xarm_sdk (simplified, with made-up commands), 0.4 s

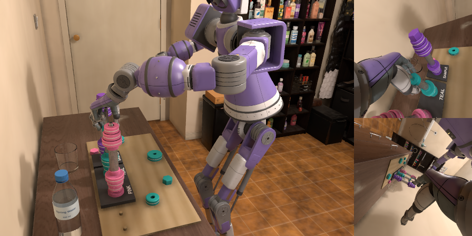R 329 -352 204, 94 30 -15, -30 95 0, 96, tips 15 -12 123, 21 106 124, 4 106 125, -13 107 122. L 579 195 211, 0 1 -100, -71 70 1, 42, tips 15 -18 125, 24 -75 125, 6 -75 125, -10 -41 58. Base. Camera 666 1133 677, -30 -85 -42, -95 32 3
right.set_servo_cartesian([328.5, -352.3, 204.2, 179.5, 81.6, -163.0])
right.set_gripper_position(850)
right.move_thumb(14.9, -12.1, 123.1)
right.move_index(21.1, 105.7, 124.2)
right.move_middle(3.9, 106.3, 125.3)
right.move_ring(-12.5, 106.7, 121.6)
left.set_servo_cartesian([579.1, 194.7, 210.9, 179.3, 0.3, -134.8])
left.set_gripper_position(371)
left.move_thumb(15.3, -18.2, 124.6)
left.move_index(23.8, -74.8, 125.3)
left.move_middle(5.9, -75.4, 125.5)
left.move_ring(-9.7, -41.2, 58.0)
base.move(0.0, 0.0, 0.0)

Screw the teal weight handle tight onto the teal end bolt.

right.set_servo_cartesian([328.5, -352.3, 204.1, 179.5, 81.6, -163.1])
right.move_thumb(14.9, -12.0, 123.1)
right.move_ring(-12.6, 106.7, 121.6)
left.set_servo_cartesian([578.6, 193.5, 210.9, 179.6, 0.1, -96.8])
left.set_gripper_position(404)
left.move_thumb(15.0, -16.0, 124.6)
left.move_index(23.8, -76.8, 125.3)
left.move_middle(5.8, -77.6, 125.5)
left.move_ring(-9.7, -39.9, 65.7)
